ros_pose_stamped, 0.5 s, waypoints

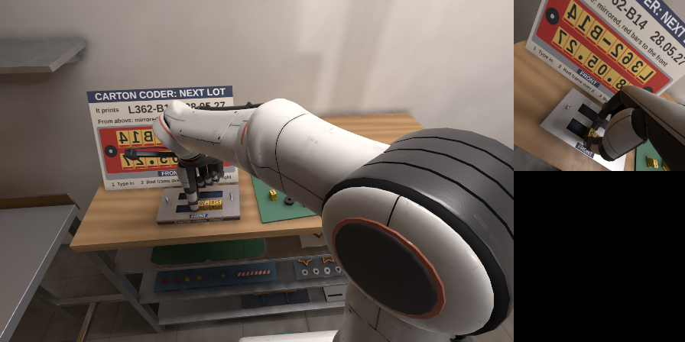R 504 286 48, -22 -1 -97, 97 1 -23, 10, tips 30 35 178, 30 71 175, 9 62 105, -14 57 94, -31 56 87. Base. Camera 23 152 593, 73 -5 -68, -7 -100 0
pose: {position: {x: 0.5036, y: 0.2860, z: 0.0476}, orientation: {x: -0.697, y: -0.708, z: 0.085, w: 0.075}}
gripper: {position: 0.0099}
thumb: {thumb_x: 0.0301, thumb_y: 0.0355, thumb_z: 0.1781}
index: {index_x: 0.0299, index_y: 0.0714, index_z: 0.1749}
middle: {middle_x: 0.0086, middle_y: 0.0619, middle_z: 0.1054}
ring: {ring_x: -0.0138, ring_y: 0.0569, ring_z: 0.0939}
little: {little_x: -0.0310, little_y: 0.0557, little_z: 0.0873}
base: {forward: 0.0000, left: 0.0000, turn_left: 0.000}

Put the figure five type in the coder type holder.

pose: {position: {x: 0.4988, y: 0.2831, z: 0.0460}, orientation: {x: -0.701, y: -0.712, z: 0.041, w: 0.030}}
gripper: {position: 0.0000}
thumb: {thumb_x: 0.0301, thumb_y: 0.0490, thumb_z: 0.1751}
index: {index_x: 0.0286, index_y: 0.0616, index_z: 0.1703}
middle: {middle_x: 0.0085, middle_y: 0.0612, middle_z: 0.1057}
ring: {ring_x: -0.0138, ring_y: 0.0569, ring_z: 0.0938}
little: {little_x: -0.0312, little_y: 0.0554, little_z: 0.0870}
